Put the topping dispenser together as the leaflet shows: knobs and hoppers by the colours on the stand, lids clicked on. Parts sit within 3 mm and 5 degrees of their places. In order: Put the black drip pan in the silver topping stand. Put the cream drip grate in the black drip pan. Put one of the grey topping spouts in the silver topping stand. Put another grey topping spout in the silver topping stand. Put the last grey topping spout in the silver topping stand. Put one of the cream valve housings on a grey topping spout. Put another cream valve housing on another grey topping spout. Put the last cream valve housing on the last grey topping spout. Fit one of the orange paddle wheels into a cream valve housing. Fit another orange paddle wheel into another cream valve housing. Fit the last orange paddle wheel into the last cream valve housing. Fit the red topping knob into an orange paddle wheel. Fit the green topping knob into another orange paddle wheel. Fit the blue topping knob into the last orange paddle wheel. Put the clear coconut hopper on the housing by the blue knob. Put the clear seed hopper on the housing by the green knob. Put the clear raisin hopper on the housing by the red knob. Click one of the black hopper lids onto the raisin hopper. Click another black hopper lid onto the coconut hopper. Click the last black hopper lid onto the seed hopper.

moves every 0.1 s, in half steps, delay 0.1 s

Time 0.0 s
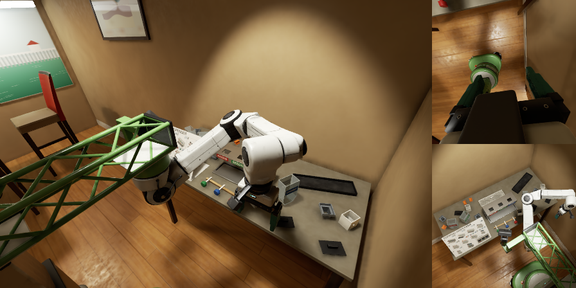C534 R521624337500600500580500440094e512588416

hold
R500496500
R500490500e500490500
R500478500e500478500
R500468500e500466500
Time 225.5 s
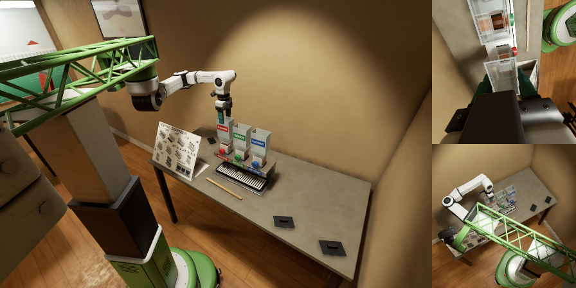C534 R503627501500600500438500421055e441577555

hold
R499500499
R497506500501500501500
R497510500
R500510500
R500508500
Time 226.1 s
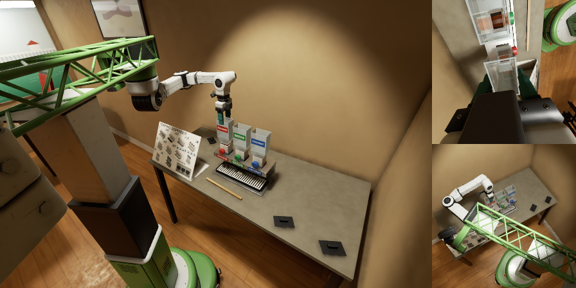C534 R503629501500600501438500421055e441578555

R500508500
R499510499
R500510500
R501508501
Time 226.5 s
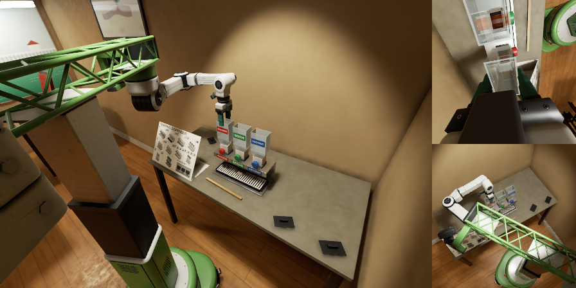C534 R503631501500600501438500421055e441579555

R501508501
R500508500
hold
R500498500
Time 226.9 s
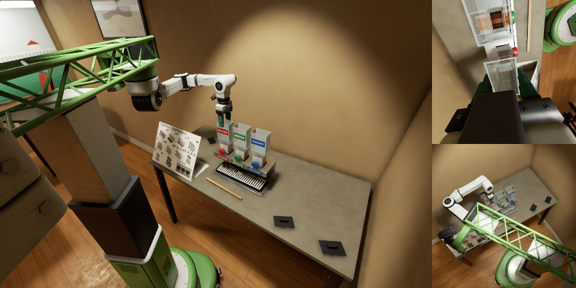C534 R503633501500600500438500421055e441580555

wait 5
R500500500500500500513
hold
hold
hold
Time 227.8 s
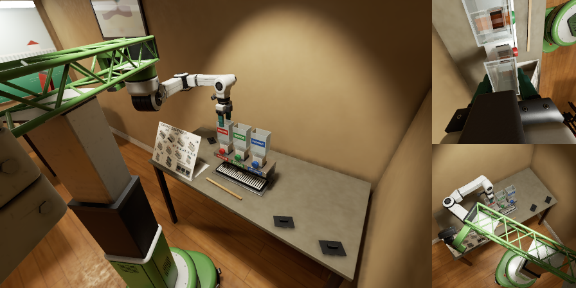C534 R503633501500600500438500421055e441580555

hold
hold
R499492499
R499464499
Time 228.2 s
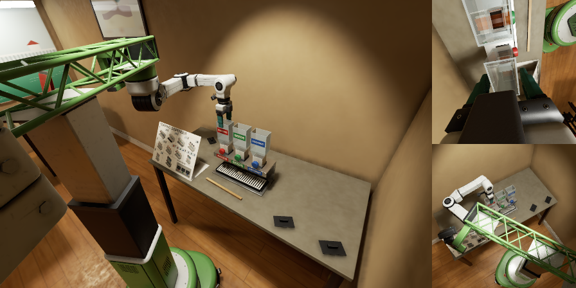C534 R503633501500600500438500421068e441580555

R499430501500502500500
R499398504500508500500
R495396517500512500500e486408500
R483454550500516500500e448440511
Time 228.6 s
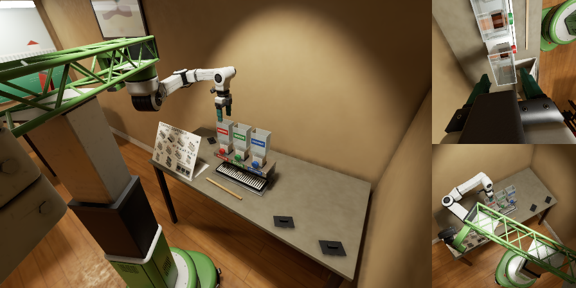C534 R503617502500600500435500424068e440568555

R473522584500518500500e418500519
R469570597500516500500
R469582594500514500500
R470588590500514500500
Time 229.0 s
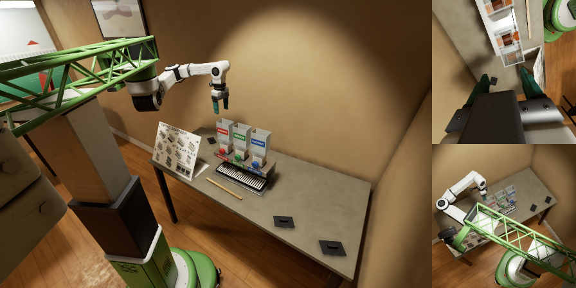C534 R498620517500600500428500431068e428570558

R470588593500514500500e429548502
R470588593501514499500e436542497
R470586593501514499500
R470588590500514500500e449560490
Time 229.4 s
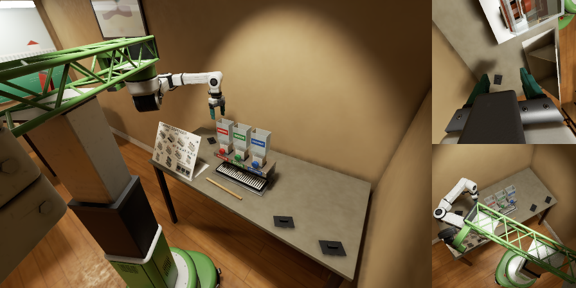C534 R491641538500600500420500440068e409583558

R470586590500512500500e459554488
R469588591500512500500
R470586593501514499500
R471586591501514499500
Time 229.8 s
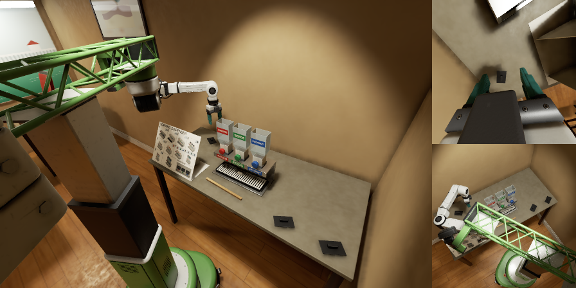C534 R485657555500600499416500446068e403592556

R471586591503514500500
R471588591503514500500e503532491
R471588591500514500500e511532491
R471588588500512500500e520536491
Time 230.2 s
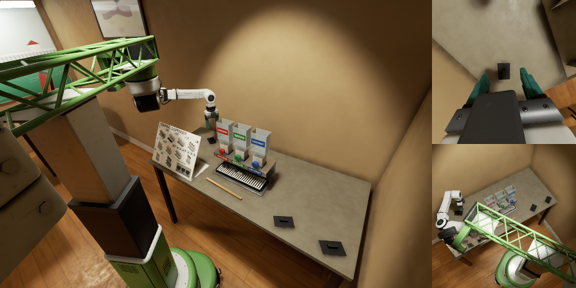C534 R478678577500600500410500457068e402602553

R475590581501512499500e529542489
R482594563501512499500e535544486
R490590540501512499500
R496572518503510500500
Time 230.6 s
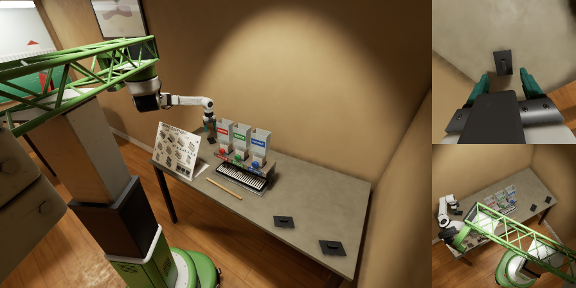C534 R473698593500600499406500465068e409611551

R502546507
R503522500
hold
R501498499500500500500
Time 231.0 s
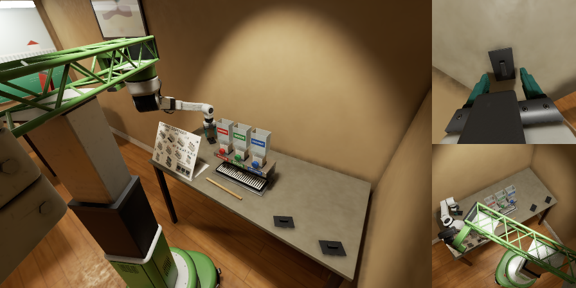C534 R473707594500600500405500468068e412614549

hold
hold
R500500500
hold
hold
R500498500500500500466
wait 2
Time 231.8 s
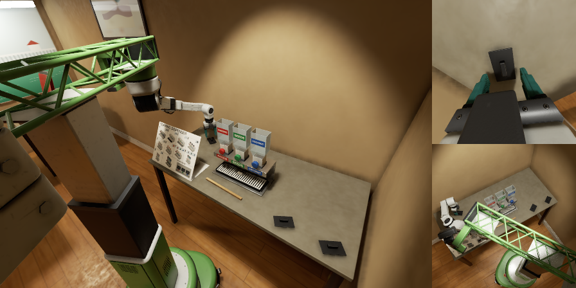C534 R473707594500600500405500468067e412614549

hold
hold
hold
hold
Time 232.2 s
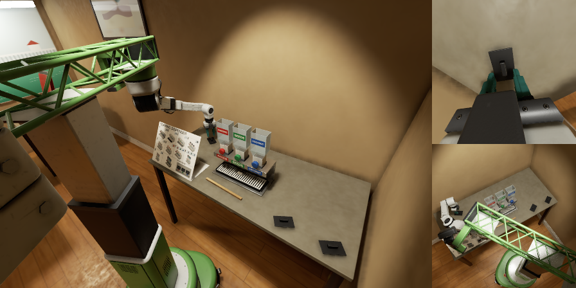C534 R473707594500600500405500468035e412614549

hold
hold
R501516499
R503542500
R503554500
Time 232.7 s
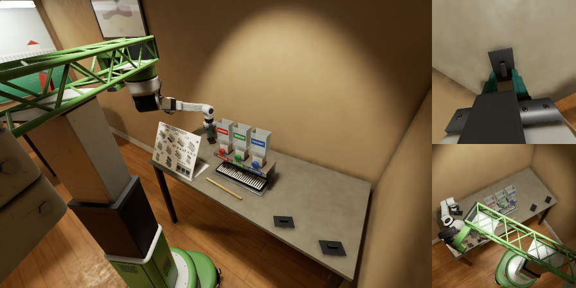C534 R473709594500600500405500468034e412615549

R501548499
R499530499
R500514500
hold
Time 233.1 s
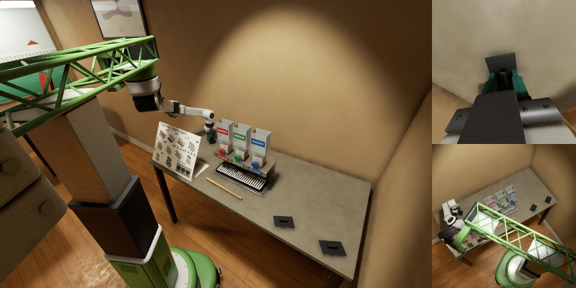C534 R473718594500600500405500468034e418620546

hold
hold
R500498500500502500466
hold
hold
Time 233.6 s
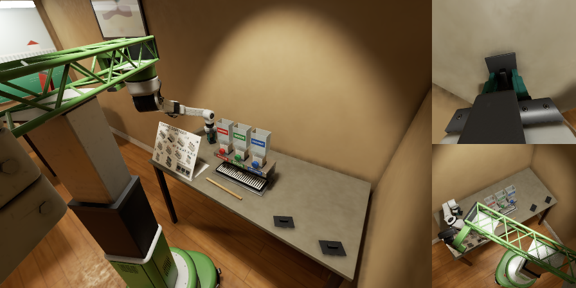C534 R473718594500600500405500469034e418620546

hold
hold
hold
hold
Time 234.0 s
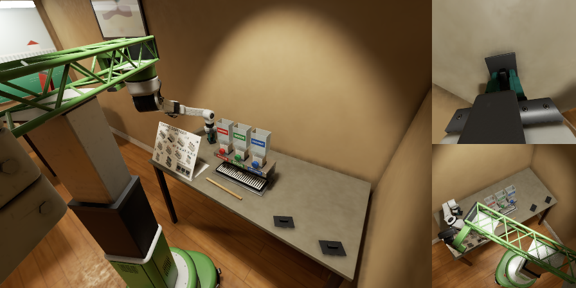C534 R473718594500600500405500469020e418620546

hold
hold
R500480500500498500500
R500450500e472472515
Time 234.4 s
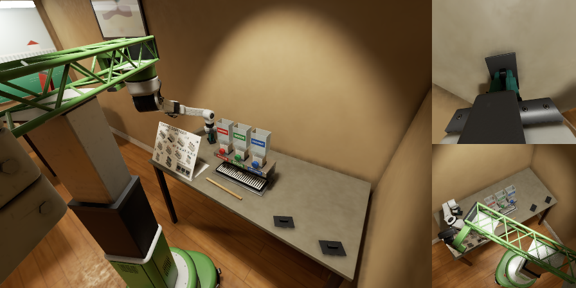C534 R473718594500600500405500469013e417620546

R499414501500496500500e458454524
R500390500500492500500e453442527
R500376500499488499500e455438527
R500372497499488499500e461438524
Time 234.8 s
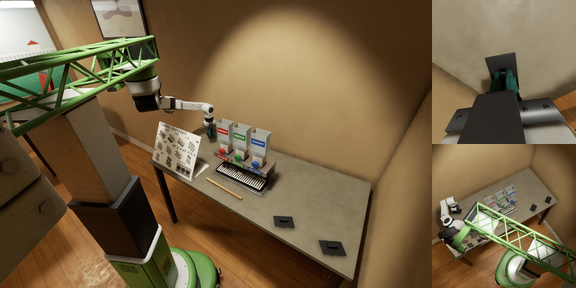C534 R473702594500600501406500466013e410612550

R499372499499488501500e469434521
R500372500499490501500e475434518
R501372499500490500500e478434515
R501372499499488499500e481434512
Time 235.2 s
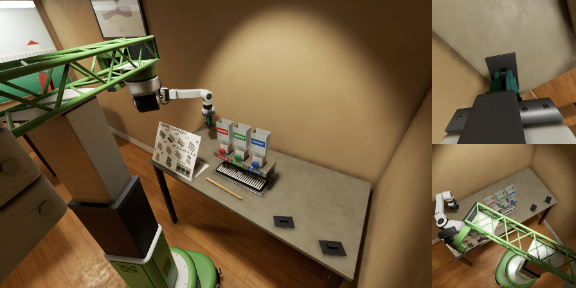C534 R473672594500600500410500457013e401595555

R504374490499488499500e485432510
R508378477499488501500
R514386456499488501500
R522400433500486500500
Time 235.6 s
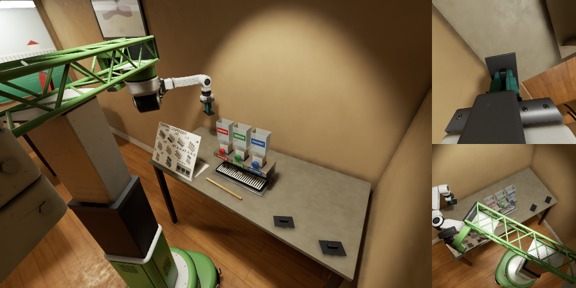C534 R474646591500600500414500449013e398581557

R527420413500486500500e496458502
R533438399499488501500e506462503
R537452389499488501500
R539462383499488499500
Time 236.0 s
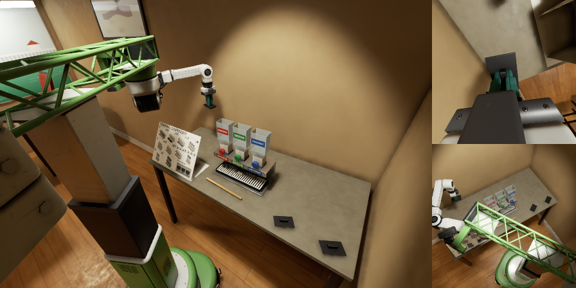C534 R480630572500600501419500441013e399574558

R538466382499490499500
R539468383499490501500e544484506
R539468383499488501500e557474504
R539468383499488499500e561476503
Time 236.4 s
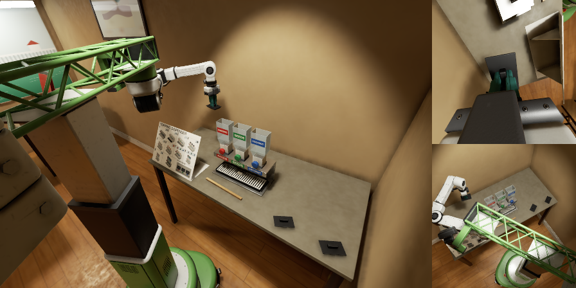C534 R488622547500600501424500435013e408570559

R538468382499490499500e569476500
R538466382500490500500
R538470382499488501500
R538468384497488500500
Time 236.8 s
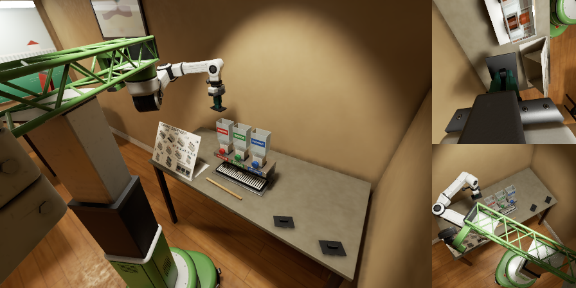C534 R496616523500600501430501429013e425565558

R534490397499488499500e584482484
R526526417500488500500
R517546447500490500500
R509546476499494499500
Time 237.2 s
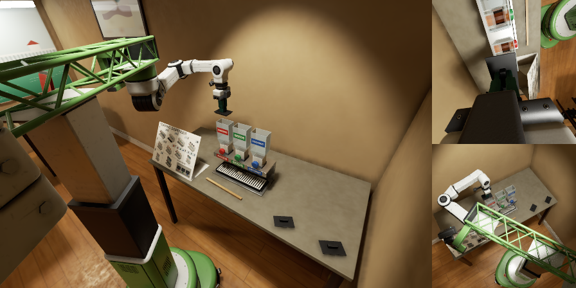C534 R502615504500600501436501424013e438563555

R501530493499496499500
hold
R500502500
hold
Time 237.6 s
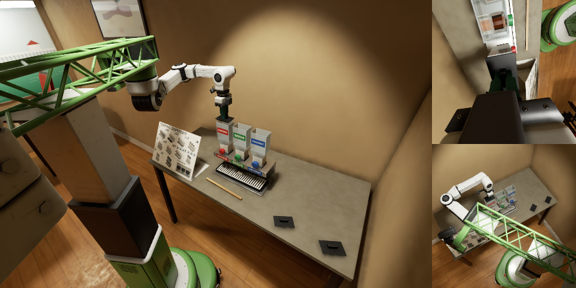C534 R503622501501600500438501421013e440567555

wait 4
R499504501
R499508501500500503500
R500508503
R501508501499498501500
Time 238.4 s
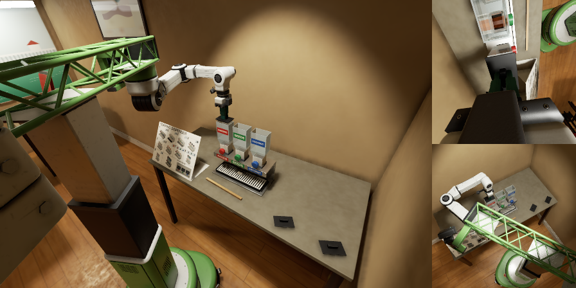C534 R503623501500600500438500421013e440568555

R500510500
R500510500
R500510500
R500512500
